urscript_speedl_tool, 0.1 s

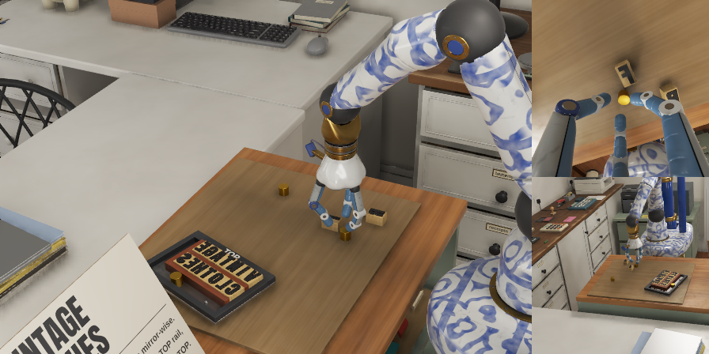R 103 930 1291, 1 100 0, 100 -1 10, 33, tips 0 -24 147, 21 12 147, -21 12 147. Base. Camera 988, -2 54 84, 100 5 0

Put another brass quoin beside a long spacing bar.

speedl(in_tool([0.005, 0.001, 0.063, 0.00, 0.00, 0.00]), a=5)
rq_move(196)
set_thumb([0.000, 0.000, 0.000])
set_index([0.000, 0.000, 0.000])
set_middle([0.000, 0.000, 0.000])
set_base([0.000, 0.000, 0.00])
